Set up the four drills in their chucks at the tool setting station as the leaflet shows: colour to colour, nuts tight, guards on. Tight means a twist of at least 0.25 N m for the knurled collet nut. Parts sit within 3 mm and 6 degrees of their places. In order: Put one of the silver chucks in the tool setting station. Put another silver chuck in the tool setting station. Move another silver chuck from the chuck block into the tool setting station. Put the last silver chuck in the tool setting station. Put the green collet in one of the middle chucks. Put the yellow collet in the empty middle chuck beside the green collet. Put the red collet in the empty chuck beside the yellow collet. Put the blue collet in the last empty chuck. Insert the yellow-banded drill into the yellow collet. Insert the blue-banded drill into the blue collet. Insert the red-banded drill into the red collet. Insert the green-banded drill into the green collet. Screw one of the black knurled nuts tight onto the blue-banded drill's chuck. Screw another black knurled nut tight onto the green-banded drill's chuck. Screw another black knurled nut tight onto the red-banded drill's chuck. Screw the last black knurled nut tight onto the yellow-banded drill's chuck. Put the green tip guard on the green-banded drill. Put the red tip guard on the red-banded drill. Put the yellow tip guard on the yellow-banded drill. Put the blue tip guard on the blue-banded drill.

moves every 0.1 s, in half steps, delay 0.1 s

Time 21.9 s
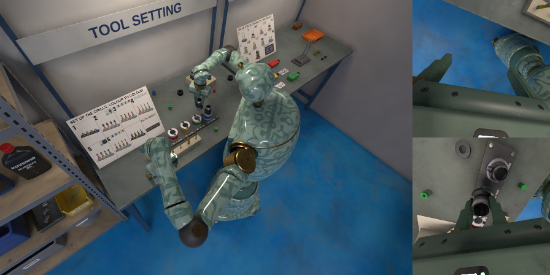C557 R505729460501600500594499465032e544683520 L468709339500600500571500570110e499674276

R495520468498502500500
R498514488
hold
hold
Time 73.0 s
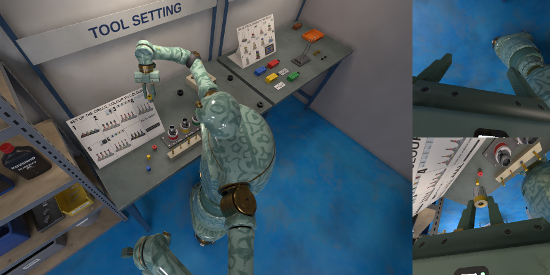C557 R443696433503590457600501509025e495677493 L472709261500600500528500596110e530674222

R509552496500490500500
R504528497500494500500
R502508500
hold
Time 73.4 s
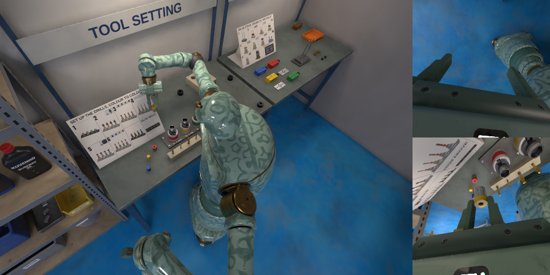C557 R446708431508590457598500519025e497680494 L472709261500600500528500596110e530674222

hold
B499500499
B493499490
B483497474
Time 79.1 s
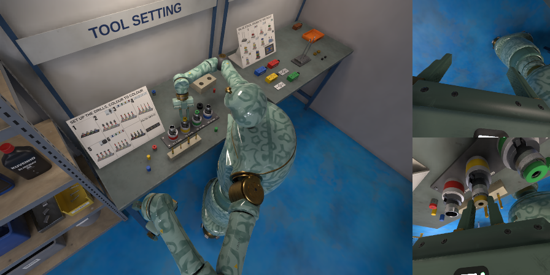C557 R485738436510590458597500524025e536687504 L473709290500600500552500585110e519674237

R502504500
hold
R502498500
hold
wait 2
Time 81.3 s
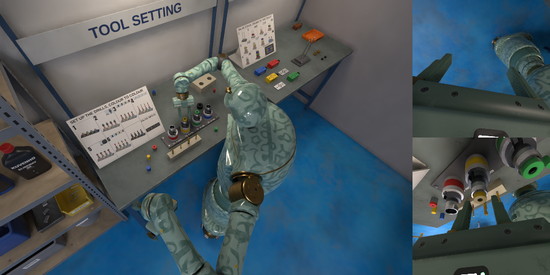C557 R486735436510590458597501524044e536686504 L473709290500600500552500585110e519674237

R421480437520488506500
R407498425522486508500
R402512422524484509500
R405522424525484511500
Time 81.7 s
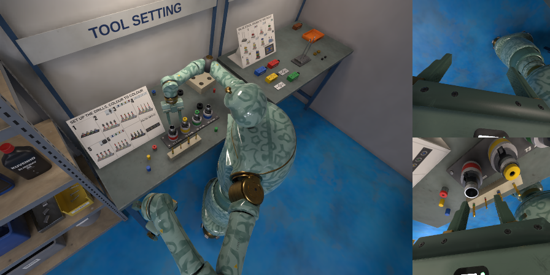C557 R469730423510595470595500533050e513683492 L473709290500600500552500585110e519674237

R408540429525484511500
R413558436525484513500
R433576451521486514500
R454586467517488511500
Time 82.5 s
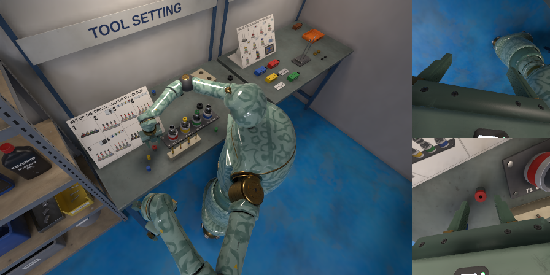C557 R443754403501600499587499550050e487688458 L473709290500600500552500585110e519674237

hold
hold
R502512500
R502522500500500502500
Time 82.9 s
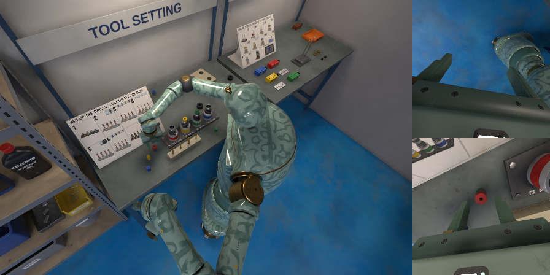C557 R442756403500600500587500550050e487688458 L473709289500600500552500585110e519674237

R500526500
R500524500
R502516500
R502506500500500500460
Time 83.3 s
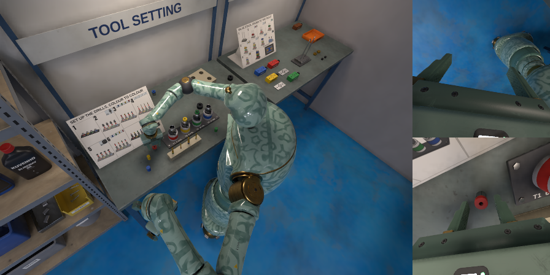C557 R442761403500600500587500550050e487691458 L473709290500600500552500585110e519674237

R500500500500500500460
R500498500500500500460
R502498500500500500490
R500498500500500500490
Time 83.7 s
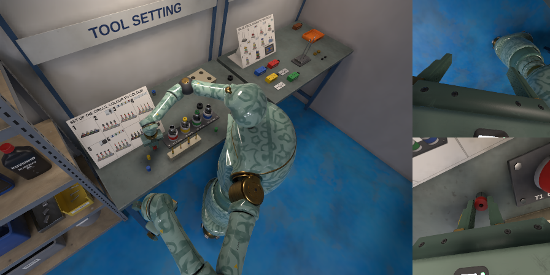C557 R443762403500600500587500550024e487692457 L473709290500600500552500585110e519674237

R500498500500500500490
hold
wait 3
R502480502
R502456502500498500500
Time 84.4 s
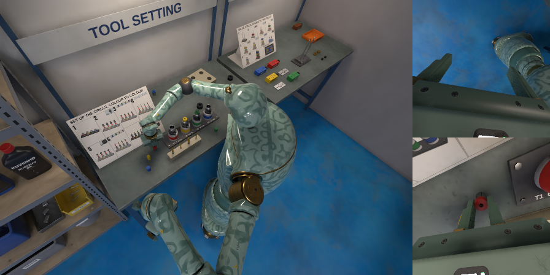C557 R443762403500600500587500550024e487692457 L473709290500600500552500585110e519674237

R505428503500496500500
R512404508500494500500
R524392519500492500500
R539392533500490500500
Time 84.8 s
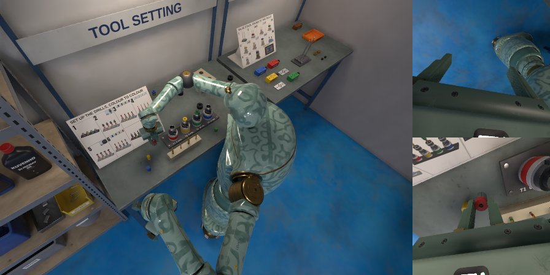C557 R444744404499600500585501553024e487683460 L473709289500600500552500585110e519674237

R559406549502490498500
R576428560502490498500
R583458566500492498500
R579484563500494498500
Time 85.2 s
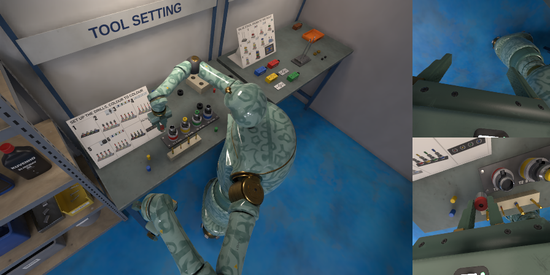C557 R458726415498600500581502559024e496670473 L473709290500600500552500585110e519674237

R554508546502496498500
R530522525
R514518509502498498500
hold
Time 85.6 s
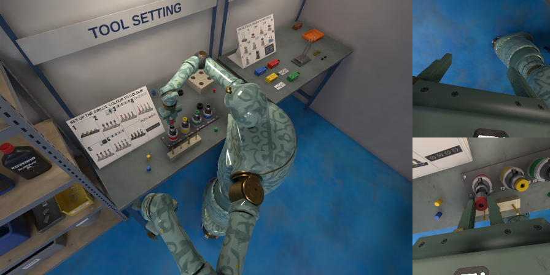C557 R468728424499600500579500561024e505671485 L473709290500600500552500585110e519674237

hold
hold
hold
R500504498
R500508498498500500500
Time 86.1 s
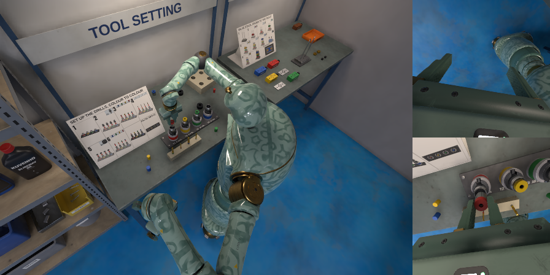C557 R468729424500600500579500562024e505671485 L473709290500600500552500585110e519674237

R500510500
R500510500
R502510500
R502508500
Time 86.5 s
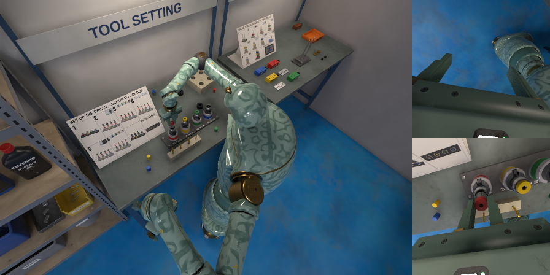C557 R468731424499600500579501562024e505672485 L473709290500600500552500585110e519674237

R500504500
R500502500
R502502500
R502502500
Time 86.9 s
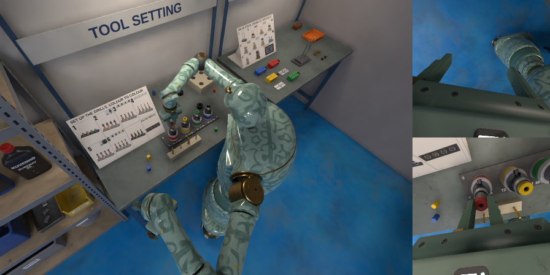C557 R468733424499600500579501561024e505673485 L473709290500600500552500585110e519674237

R500502500
R500504500
R502506500
R502508500
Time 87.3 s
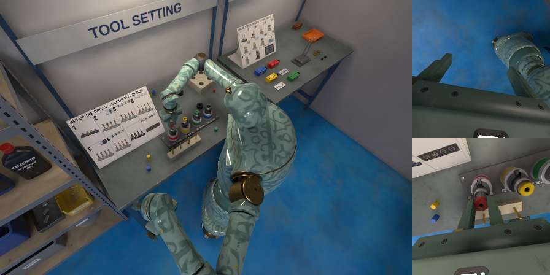C557 R468734424500600500579501561024e505674485 L473709290500600500552500585110e519674237

R502510500
R500510500500500498500
R500508500
R502508500
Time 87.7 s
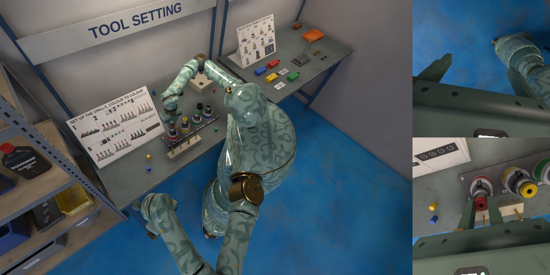C557 R468736423500600500579500562024e505675485 L473709290500600500552500585110e519674237

R502506500
R502504500
R502502500
R502502500
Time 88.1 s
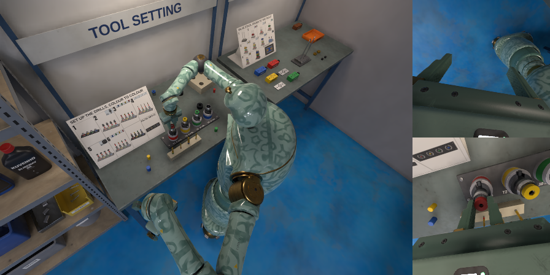C557 R468738423500600500579500561024e504676485 L473709290500600500552500585110e519674237

R502502500
R502504500
hold
R502502500
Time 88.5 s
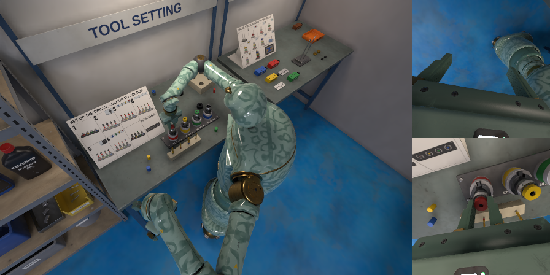C557 R468739423500600500579500561024e504676485 L473709290500600500552500585110e519674237

R500502500
R500504500
hold
R500498500
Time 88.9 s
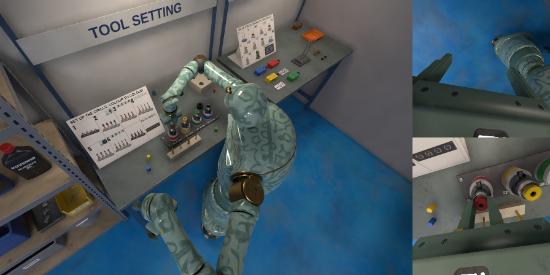C557 R468739423500600500579500561024e504676485 L473709290500600500552500585110e519674237

hold
hold
hold
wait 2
R502500500500500500516
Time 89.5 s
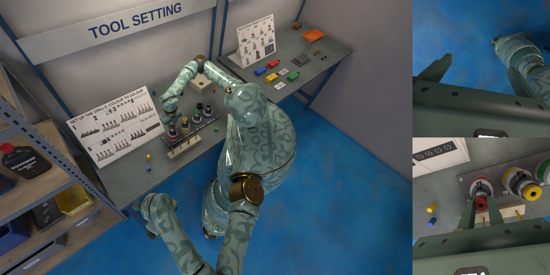C557 R468739423500600499579500561024e504676485 L473709290500600500552500585110e519674237

hold
hold
hold
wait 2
R500484500
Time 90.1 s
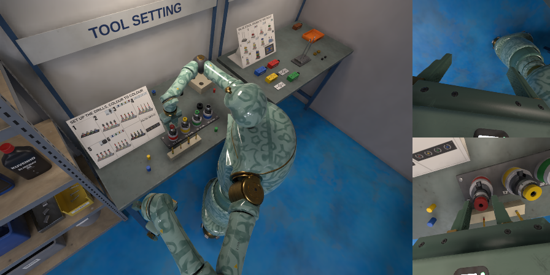C557 R468739423500600499579500562040e504677485 L473709290500600500552500585110e519674237

R500466500
R502452500
R502444500
R502452500
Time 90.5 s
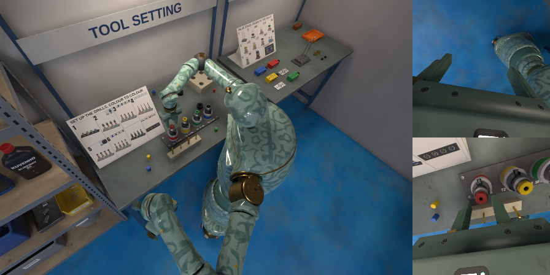C557 R468731423500600499579500562040e505673485 L473709290500600500552500585110e519674237

R500466500
R500482500
hold
hold
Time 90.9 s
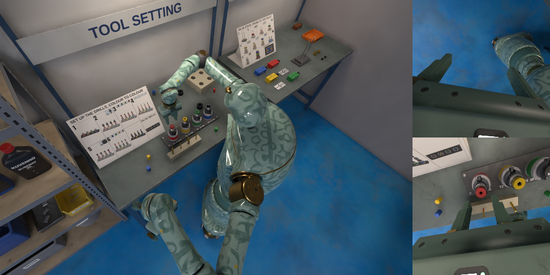C557 R468725423500600499579500562040e505669485 L473709290500600500552500585110e519674237

hold
B501499505
B504496518
B507492535
B510489549
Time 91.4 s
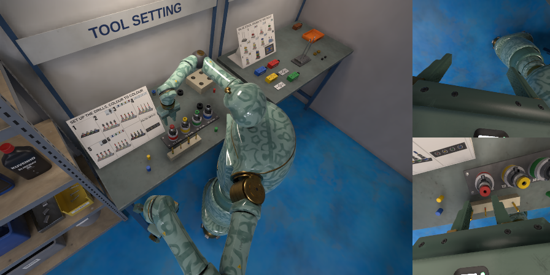C557 R465725421500600499576500565040e502669484 L475709287500600500549500587110e522674236

B512487557
B512487558
B510489551
B507492537
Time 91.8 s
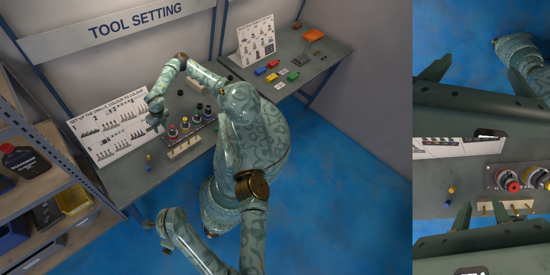C557 R453725408501600500564500576040e480669477 L485709278500600500533500594110e539674236

B504496519
hold
hold
R506500519500502500510
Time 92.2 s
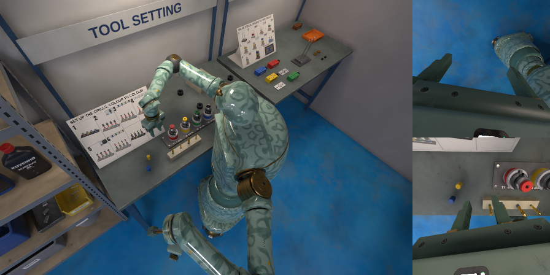C557 R450725404501600500561500580040e470669473 L489709276500600500529500596110e547674236

R512500540500506500500
R522498567500512500500
R529498590500518500500
R534500607500522500500
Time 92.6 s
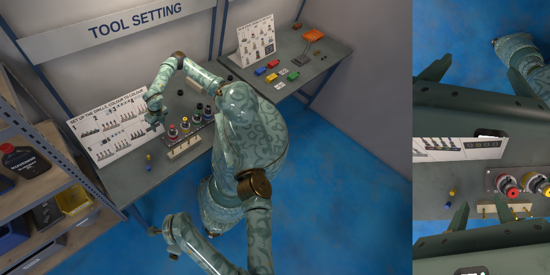C557 R453725415500600499566500575050e475670480 L489709276500600500529500596110e547674236

R537500617500524500500
R535500619502526498500
R531500620502526498500
R519500623502528500500
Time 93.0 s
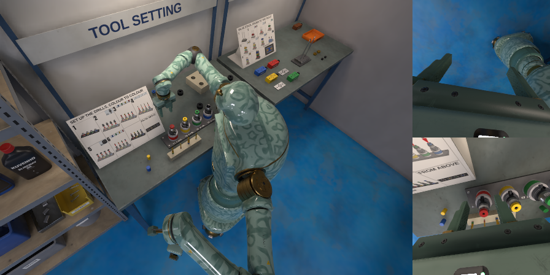C557 R460725440500600499579501562050e496674499 L489709276500600500529500596110e547674236

R508498625502530500500
R491500624502530500500
R474500622502530500500
R459500617502530500500
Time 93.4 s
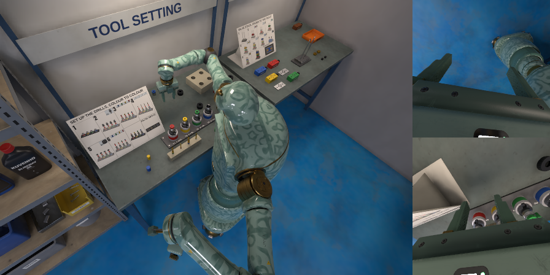C557 R460725467500600499590501543050e516681509 L489709276500600500529500596110e547674236

R445500611502530500500
R434502606502530500500
R425506601504530499500
R424518595504530499500
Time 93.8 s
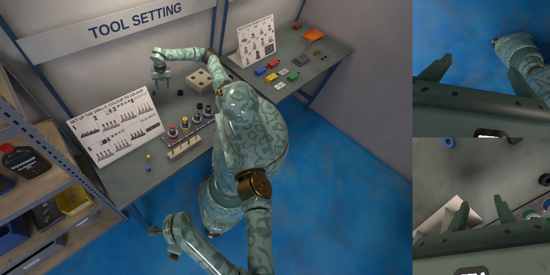C557 R447725491500600498598500521050e517681509 L489709276500600500529500596110e547674236

R425534591502528502500
R433558581503526504500e445492481
R444580567503524504500
R461590547503522504500
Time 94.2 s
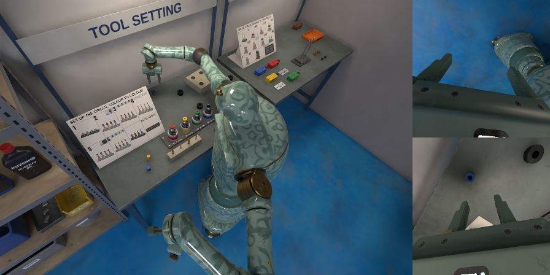C557 R432736509501600499600499500050e505679505 L489709276500600500529500596110e547674236

R477594527502518502500
R488576513502512502500
R495550505502508502500
R498524500
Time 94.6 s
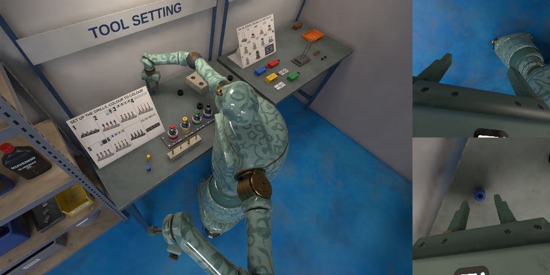C557 R428754515501600500599499488050e497683501 L489709276500600500529500596110e547674236

hold
hold
R502500500
hold
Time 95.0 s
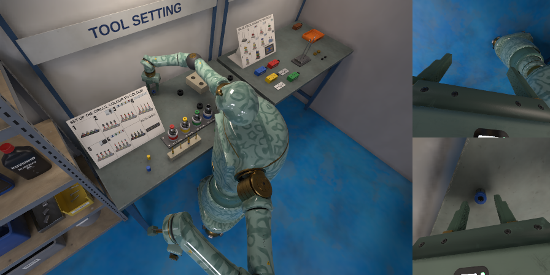C557 R428755515500600500599500487050e496685500 L489709276500600500529500596110e547674236

R500502500
R498510500498500502500
R498520500
R500526502
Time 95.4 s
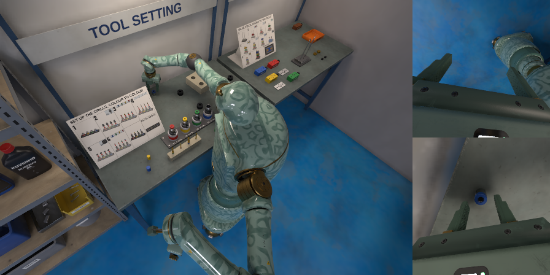C557 R427757515499600500599501487050e496685500 L489709276500600500529500596110e547674236

R500524500
R500514498
R500504498500500500460
R500500500500500500460
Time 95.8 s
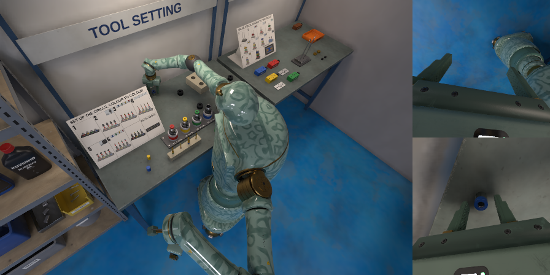C557 R427762514499600500599500487050e495687499 L489709276500600500529500596110e547674236

R500498500500500500460
R500500500500500500490
R500500500500500500490
R502500500500500500490
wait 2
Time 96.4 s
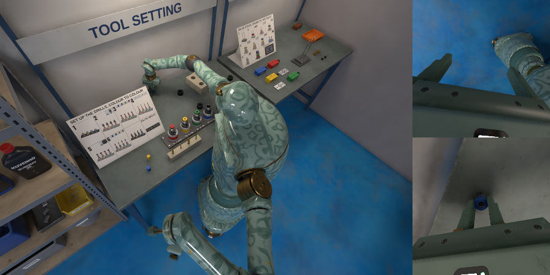C557 R427762514500600500599500487025e495687499 L489709276500600500529500596110e547674236

hold
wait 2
R500480502
R502456500500498500500
R505426493500494500500
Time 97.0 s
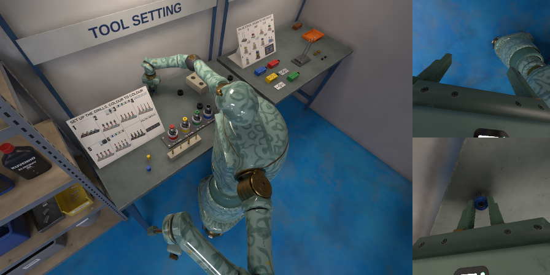C557 R427759515500600500599500487025e496686500 L489709276500600500529500596110e547674236

R509402486500492500500
R517388472500492500500
R526386458500490498500
R534394440500488498500
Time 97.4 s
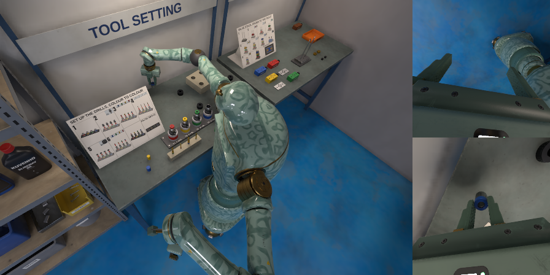C557 R430737510499600500600501494025e501680503 L489709276500600500529500596110e547674236

R541406424500488498500
R547422413500488498500
R553436403500486498500
R556450396498486498500
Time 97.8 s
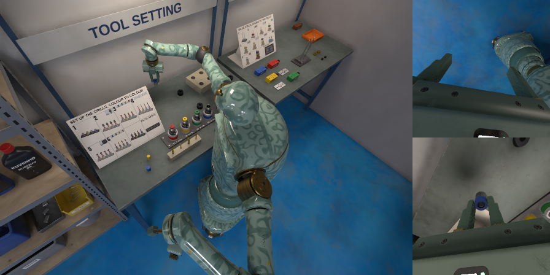C557 R439718493498600500600502503025e509677506 L489709276500600500529500596110e547674236

R559460392498488498500
R561470389500488498500
R561478389500488498500
R558486394497490496500
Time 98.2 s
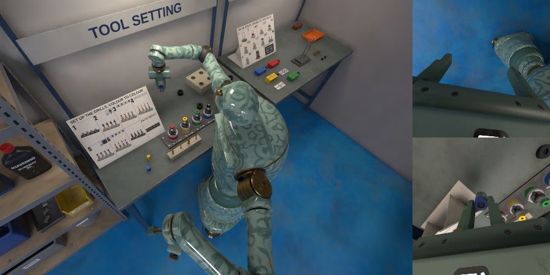C557 R452711470498600501599502513025e511677507 L489709276500600500529500596110e547674236

R551492404498492498500
R540494426498494498500e483482489
R529498451498496498500
R515498474
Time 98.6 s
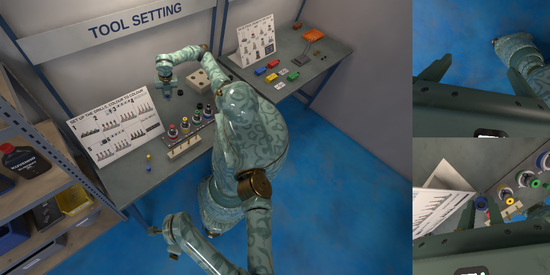C557 R462709451499600500598501518025e507674505 L489709276500600500529500596110e547674236

hold
hold
hold
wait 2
R500500498
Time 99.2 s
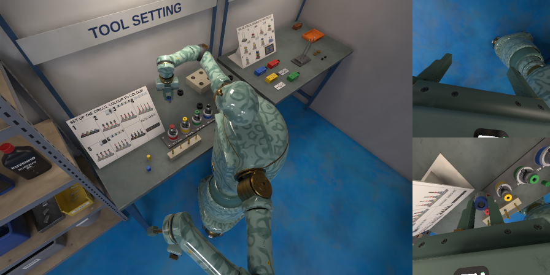C557 R463709449499600500598501519025e506673505 L489709276500600500529500596110e547674236

hold
hold
hold
B499499497
B496496487
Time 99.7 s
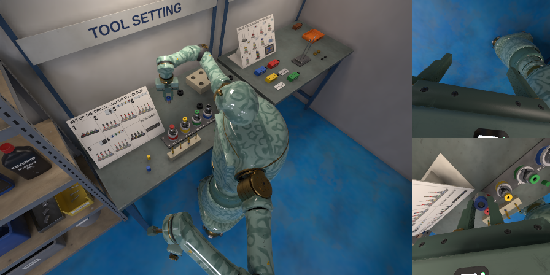C557 R463709449499600500598501519025e506673504 L489709276500600500529500596110e547674236

B491491473
B485487459
B481484447
B479481438
